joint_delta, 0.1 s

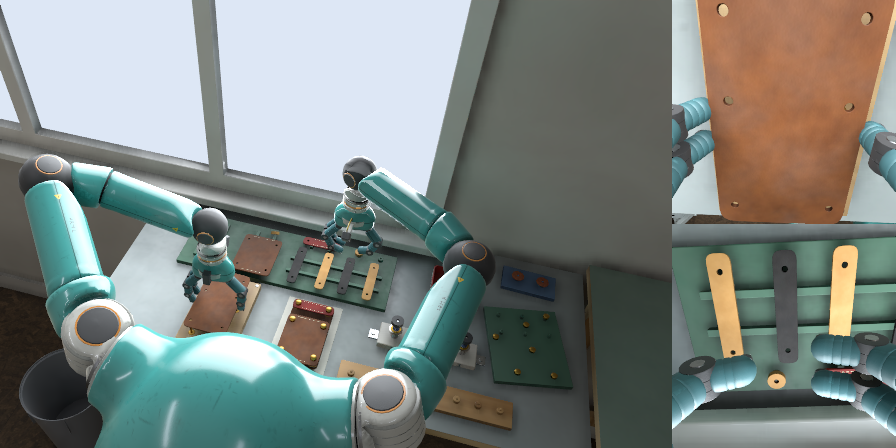R joints 115 47 -74 81 94 -92 -31, 575 -86 109, -1 0 -100, 0 100 0, 31, tips 0 -25 130, 12 23 131, -12 23 130. L joints 125 74 -100 132 -88 70 -8, 394 174 57, 1 1 -100, -1 -100 -1, 91, tips 0 56 145, 12 -52 147, -12 -52 147. Torso joints 370. Base. Camera -372 -207 1158, 69 12 -71, 23 -97 7

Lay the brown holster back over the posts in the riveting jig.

R500500500501500500500499t500501499i500499500m500500500 L491495498502491495506485t500487500i500510500m500510500 B500500500
